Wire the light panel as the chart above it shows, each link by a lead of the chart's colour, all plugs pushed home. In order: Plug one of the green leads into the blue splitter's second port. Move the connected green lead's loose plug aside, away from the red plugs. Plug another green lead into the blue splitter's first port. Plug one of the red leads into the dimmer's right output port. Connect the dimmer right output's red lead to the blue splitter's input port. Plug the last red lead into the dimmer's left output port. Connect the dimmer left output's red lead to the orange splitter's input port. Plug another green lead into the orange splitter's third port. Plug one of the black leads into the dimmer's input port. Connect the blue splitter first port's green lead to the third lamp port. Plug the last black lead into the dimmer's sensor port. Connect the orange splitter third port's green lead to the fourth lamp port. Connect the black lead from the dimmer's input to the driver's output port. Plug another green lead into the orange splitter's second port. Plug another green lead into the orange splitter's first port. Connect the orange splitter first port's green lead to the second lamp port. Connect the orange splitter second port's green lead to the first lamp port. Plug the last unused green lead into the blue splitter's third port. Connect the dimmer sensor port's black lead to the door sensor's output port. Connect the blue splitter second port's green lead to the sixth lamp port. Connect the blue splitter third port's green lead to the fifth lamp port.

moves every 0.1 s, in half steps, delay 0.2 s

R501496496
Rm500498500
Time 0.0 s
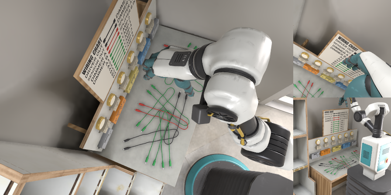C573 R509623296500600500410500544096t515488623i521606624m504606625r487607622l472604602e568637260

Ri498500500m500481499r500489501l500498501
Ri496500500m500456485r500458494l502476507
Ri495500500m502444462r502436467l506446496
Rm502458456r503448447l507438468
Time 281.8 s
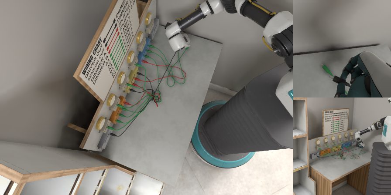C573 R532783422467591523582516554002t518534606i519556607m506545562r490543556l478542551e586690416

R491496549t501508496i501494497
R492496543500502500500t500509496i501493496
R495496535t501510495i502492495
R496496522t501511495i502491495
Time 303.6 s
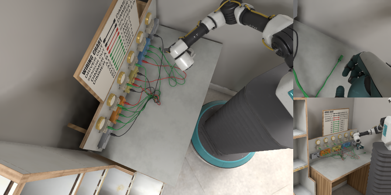C573 R536778392485599508549501587011t517529606i518566608m506544574r490541566l479539560e589703410

R421522497485516509500t501504498i501495498m500500498r500500498l500501498
R431534496487514509500t500507497i501493497m500500497r500500497l501500497
R451542497489510507500l501501497
R474544498494506505500t499497502i499503502m500500502r500500502l500500502
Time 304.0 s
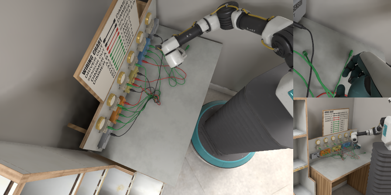C573 R522782392480598500557511581004t518533604i518561606m506544572r490540564l479539558e584708404

R488540499t500494503m500500502r500500502l500500502
R498532498m500500502
R500522498500500502500m500500502r500500501l500500501
R502512500
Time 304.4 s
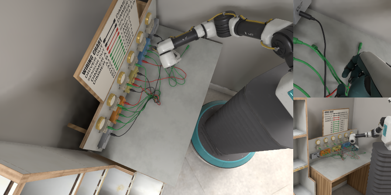C573 R518790392478598498559515579008t518531606i518564608m506543573r490540565l479539559e583714399

Rm500500501
hold
hold
R502492498
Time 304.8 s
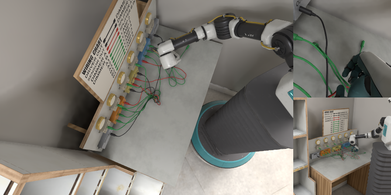C573 R518792392478597498559515579009t518530606i518565608m506543574r490540566l478539559e584715398

R502488498t500503499i500498499m500500499r500500499l501500499
R500488498t500504500i501496500m500501500r499500500l501500500
Rt500504500m500500501
Ri501497501m500500501r500500501l500500501
Ri500496500
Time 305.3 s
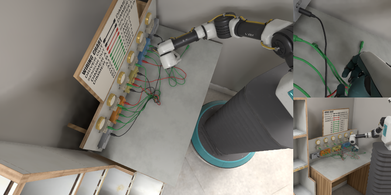C573 R518791392478597498559515579004t518534606i518562608m506544574r490540566l479539559e583714399

Rt500501500i500496500
Rt500502500i500496500
Rt500497500i501496500
Ri501496500
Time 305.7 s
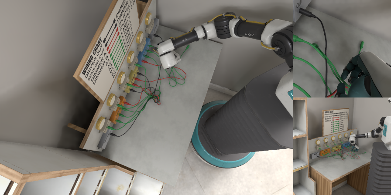C573 R518791392478597498559515579000t518535606i518557608m506543574r490540566l479539560e583714399

Ri501495499
Ri500495499
Ri500495499
Rt500501500i499500500
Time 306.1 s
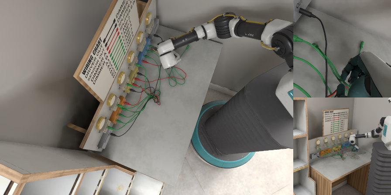C573 R518791392478597498559515579000t518532606i520552608m506543574r490540566l479539560e583714399

Rt500505498i500497498m500500498r500500498l500500499
Rt500504500i501497499m500501500r500500499l500500499
Rt500504501l501500500
Rt500504501i500498500m500500501r500500501l500500501
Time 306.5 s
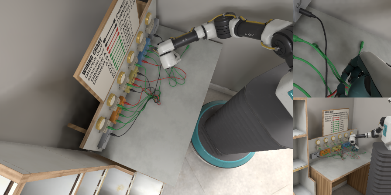C573 R518791392478597498559515579000t518535605i520549607m506543573r490540565l479539559e583714399

Rt500505500
Rt500505500
Rt501504498i501496497m500500499r500500499l500500499
R502492498t501507496i502492495m500500497r500500497l501500497
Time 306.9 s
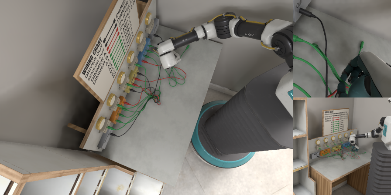C573 R518791392478597498559515579000t517537607i519550608m506544574r490540566l478539560e583714399

R504482500t501510494i502489493
R506470501m500500497r500500497l501501497
R508458503m500500497r500500497l501500497
R510454503m500500497r500500497
R510458503m500500497r500500497l500500498
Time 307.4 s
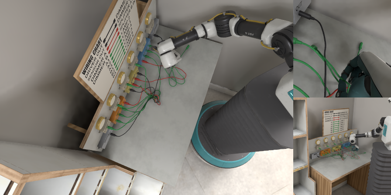C573 R519788392478597498559515579000t517539606i520547607m506544571r490540563l479540556e584711401

R508470503m500500497r500500497l500500498
R504482502t502509495m500500497l500500498
Rm500500497r500501498l500501498
Rm500500497r500501498
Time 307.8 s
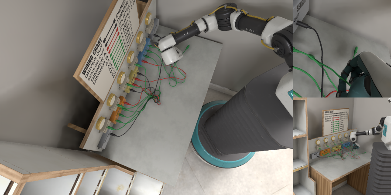C573 R521781393478597498559515579000t517539606i520547607m506544567r490540559l479540554e583706406

Rl500501499
Rm500501498r499501499l500501499
hold
Rr499501499l500501499
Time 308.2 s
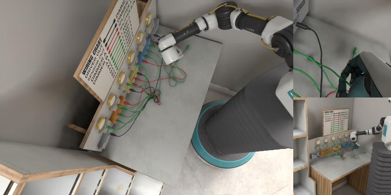C573 R521781393478597498559515579000t517539606i520547607m506545563r490541557l478541551e583706406

Rr500502499
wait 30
R504484502502504502500
R509468507504508504500
R513452515507512507500
R520446520507514507500
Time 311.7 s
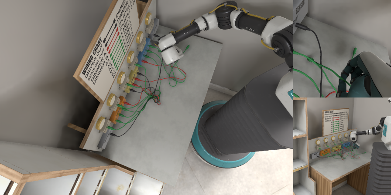C573 R521779394477597500561515578000t517539606i520547607m506545563r490543556l478542551e583704407

R527440526509522507500
R531436529511528505500
R535442533512536501500
R540452536512542499500
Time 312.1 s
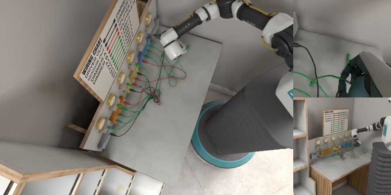C573 R525768399472596508569514571000t517539606i520547607m506545563r490543556l478542551e582690414

R542472536510546497500
R541488532506544497500
R537500527502538496500
R530502521502530498500
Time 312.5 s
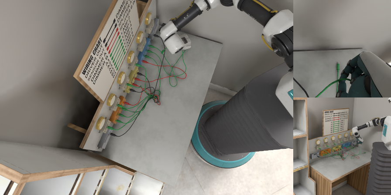C573 R533763406477595521586509550000t517539606i520547607m506545563r490543556l478542551e579678416

R519502512500518498500
hold
hold
hold
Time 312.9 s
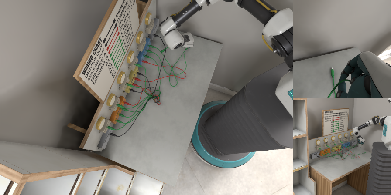C573 R537764409482595524592508537000t517539606i520547607m506545563r490543556l478542551e578674417

hold
hold
R502496498
R504496498
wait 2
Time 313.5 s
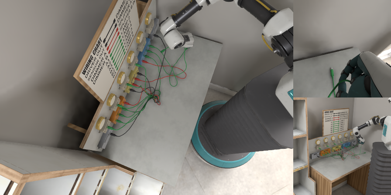C573 R537764409482595524592508537000t517539606i520547607m506545563r490543556l478542551e578674417

hold
hold
hold
R484502500504494504500
R464506499507488505500
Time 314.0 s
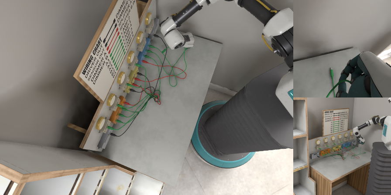C573 R537764409482595524592508538000t517539606i520547607m506545563r490543556l478542551e578673417

R443508497511482509500
R432504498513478511500
R428500501511480511500
R430494503507482509500
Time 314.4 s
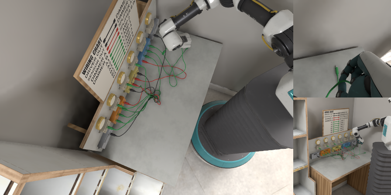C573 R530765410476594526589510545000t517539606i520547607m506545563r490543556l478542551e581687414

R442490506503486508500
R454490504503490506500
R474490502502494504500
R490494499
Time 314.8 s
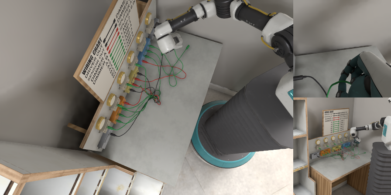C573 R518764411469591527583512555000t517539606i520547607m506545563r490543556l478542551e579693411

hold
hold
hold
hold
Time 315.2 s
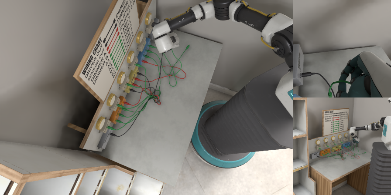C573 R515764411467591527582513556000t517539606i520547607m506545563r490543556l478542551e578694410

hold
hold
hold
hold
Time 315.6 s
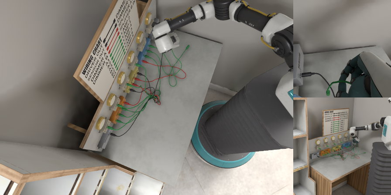C573 R515764411467591527582513556000t517539606i520547607m506545563r490543556l478542551e578694410

hold
hold
hold
hold
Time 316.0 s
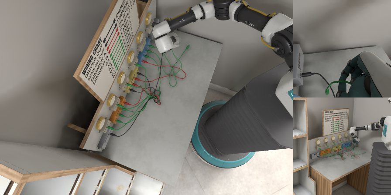C573 R515764411467591527582513556000t517539606i520547607m506545563r490543556l478542551e578694410

hold
hold
hold
R490488505500498500500
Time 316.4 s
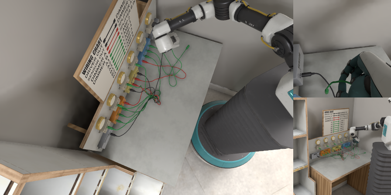C573 R515764411467591527582513556000t517539606i520547607m506545563r490543556l478542551e578694410

R481478512500496500500
R481460514502494498500
R491448509
R503442508504502496500
